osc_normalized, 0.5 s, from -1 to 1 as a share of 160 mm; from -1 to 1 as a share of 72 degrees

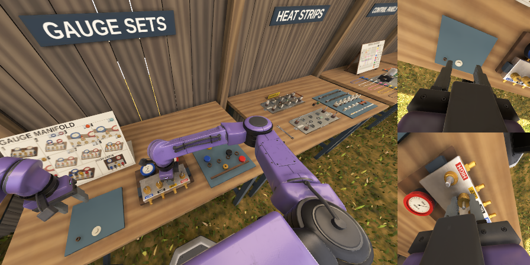R 420 -22 66, 0 0 -100, -96 27 0, 27. L 427 305 143, 0 0 -100, 19 -98 0, 50. Base. Camera 124 -32 644, 64 -28 -72, -40 -92 0

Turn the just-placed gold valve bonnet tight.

[0.002, 0.000, -0.001, 0.001, 0.000, -0.685, 1.00, 0.000, 0.000, 0.000, 0.000, 0.000, 0.000, -0.06, 0.000, 0.000, 0.000]
